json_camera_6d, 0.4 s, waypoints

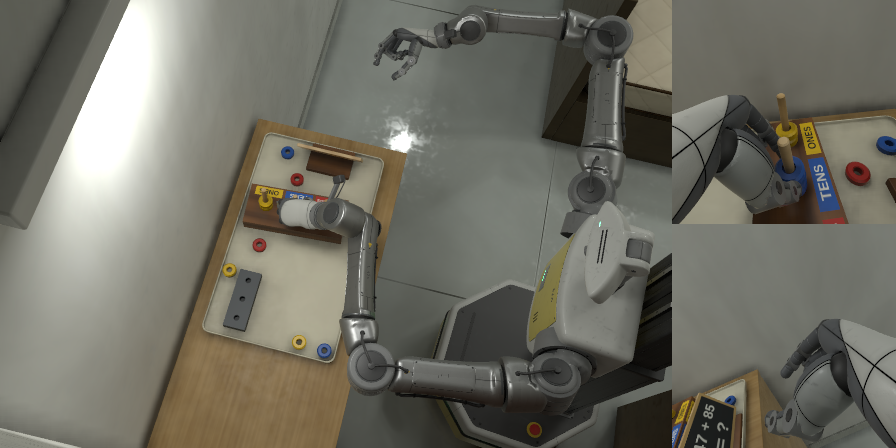R 131 -402 1808, -58 75 31, -72 -65 24, 27, tips 14 21 134, 16 81 136, 7 47 80, -11 44 71. L -104 -48 1786, -5 -8 100, 100 0 5, 18, tips 15 -26 134, 17 -72 136, 7 -49 68, -11 -47 60. Camera 2517, 2 -37 -93
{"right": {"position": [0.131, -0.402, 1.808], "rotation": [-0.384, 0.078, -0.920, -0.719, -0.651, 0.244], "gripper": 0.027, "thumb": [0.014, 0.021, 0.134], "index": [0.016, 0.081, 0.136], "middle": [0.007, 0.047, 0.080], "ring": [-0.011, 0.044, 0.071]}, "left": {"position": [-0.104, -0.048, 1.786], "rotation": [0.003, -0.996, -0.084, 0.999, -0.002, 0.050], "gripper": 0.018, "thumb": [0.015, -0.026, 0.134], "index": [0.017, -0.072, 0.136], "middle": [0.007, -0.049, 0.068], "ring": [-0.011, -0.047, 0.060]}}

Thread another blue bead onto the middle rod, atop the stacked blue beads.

{"right": {"position": [0.131, -0.402, 1.808], "rotation": [-0.383, 0.078, -0.920, -0.719, -0.651, 0.244], "gripper": 0.027, "thumb": [0.014, 0.020, 0.134], "index": [0.016, 0.080, 0.135], "middle": [0.007, 0.047, 0.080], "ring": [-0.011, 0.044, 0.071]}, "left": {"position": [-0.104, -0.048, 1.787], "rotation": [0.010, -0.996, -0.083, 0.999, 0.006, 0.047], "gripper": 0.003, "thumb": [0.014, -0.031, 0.133], "index": [0.017, -0.066, 0.135], "middle": [0.007, -0.048, 0.068], "ring": [-0.011, -0.046, 0.060]}}
